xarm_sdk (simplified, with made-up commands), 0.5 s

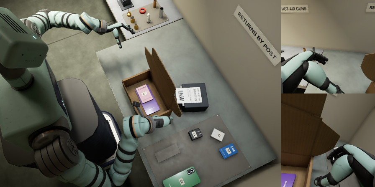R 431 -211 127, 22 32 -92, 89 -46 6, 38, tips 13 5 105, 13 73 105, 5 37 62. L 441 199 159, 35 -61 -71, -87 -50 0, 81, tips 13 10 103, 18 -89 104, 3 -89 105. Base. Camera 269 -419 1019, 13 36 -92, 91 -40 -3
right.set_servo_cartesian([430.6, -211.4, 126.9, 176.5, -22.8, 64.0])
right.set_gripper_position(399)
right.move_thumb(12.7, 4.6, 104.7)
right.move_index(12.8, 73.5, 105.3)
right.move_middle(5.0, 36.8, 62.1)
left.set_servo_cartesian([441.5, 199.2, 159.1, 179.8, -44.9, -59.8])
left.set_gripper_position(850)
left.move_thumb(12.8, 10.3, 103.3)
left.move_index(17.8, -89.0, 104.3)
left.move_middle(3.4, -89.5, 105.3)
base.move(0.0, 0.0, 0.0)

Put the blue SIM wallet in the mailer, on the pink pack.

right.set_servo_cartesian([456.1, -316.8, 120.5, 175.4, -27.0, 44.2])
right.set_gripper_position(405)
right.move_thumb(12.7, 3.7, 104.7)
right.move_index(12.8, 73.8, 105.3)
right.move_middle(5.0, 36.8, 62.2)
left.set_servo_cartesian([441.4, 199.2, 159.1, 179.9, -44.9, -59.9])
left.move_thumb(12.7, 10.2, 103.3)
base.move(-0.2, -0.1, 0.0)
